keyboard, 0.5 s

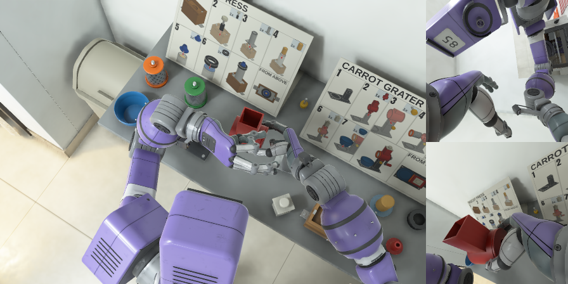R 95 1102 410, -90 37 24, 36 32 87, 66, tips 15 8 125, 24 89 125, 6 88 125, -10 43 56. L 99 926 317, 98 16 6, -13 49 86, 90, tips 15 6 124, 24 -99 126, 6 -99 125, -10 -41 66. Base. Camera 1369, -1 94 34, 100 1 0

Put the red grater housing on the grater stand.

R> a93 f29 w62 i2 e6 l4 x14 L> a39 r10 w52 k14 q13 j8 x1
